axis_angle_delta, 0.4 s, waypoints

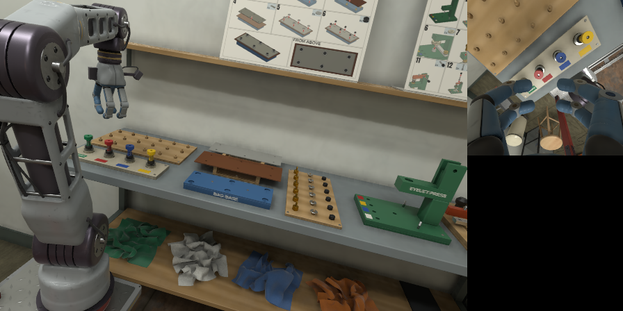R 532 67 136, 0 0 -100, -61 -79 0, 34, tips 18 -25 131, 18 25 131, -18 24 130, -18 -24 131. Base. Camera -172 -417 379, 92 14 -36, 21 -97 15

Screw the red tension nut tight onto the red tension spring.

position: -0.1 0.0 0.5; rotation: -0.75 0.65 0.11 0.2; thumb: 0.0 0.0 0.1; index: 0.0 0.1 0.0; middle: 0.0 0.0 0.0; ring: 0.0 0.0 0.0
base: 0.0 0.0 0.0
